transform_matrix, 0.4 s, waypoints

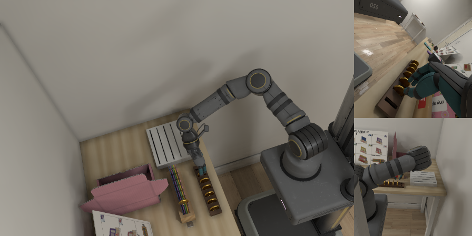R 408 -136 869, 0 7 -100, 1 100 7, 15, tips 13 26 105, 17 53 105, 3 53 105. Base. Camera 544 518 2195, -7 -57 -82, -95 29 -12
matrix: -1.000 0.006 -0.002 0.408 0.006 0.998 0.069 -0.136 0.003 0.069 -0.998 0.869; gripper: 0.015; thumb: 0.013 0.026 0.105; index: 0.017 0.053 0.105; middle: 0.003 0.053 0.105
base: 0.000 0.000 0.000

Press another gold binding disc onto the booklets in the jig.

matrix: -1.000 0.007 -0.002 0.408 0.006 0.998 0.067 -0.136 0.003 0.067 -0.998 0.857; gripper: 0.016; thumb: 0.013 0.026 0.104; index: 0.018 0.053 0.105; middle: 0.004 0.053 0.105
